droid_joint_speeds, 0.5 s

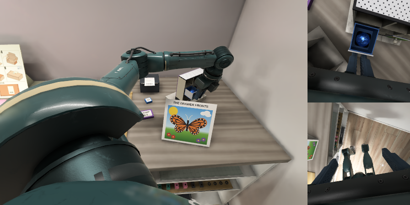R joints 127 31 -97 97 -57 98 -113, 403 -106 351, 0 0 -100, 0 -100 0, 110. L joints 80 51 -79 83 71 -99 120, 525 370 117, 1 24 -97, 100 1 1, 10. Torso joints 365. Base. Head 57 40. Camera 76 71 502, 42 64 -65, 84 -55 0

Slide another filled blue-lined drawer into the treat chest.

[0.00, 0.00, 0.00, 0.00, 0.00, 0.00, 0.00, 0.00, -0.01, 0.04, 0.01, -0.03, -0.01, 0.02, -0.06, 1.00, 0.000, 0.000, 0.000, 0.000, 0.00, 0.00]
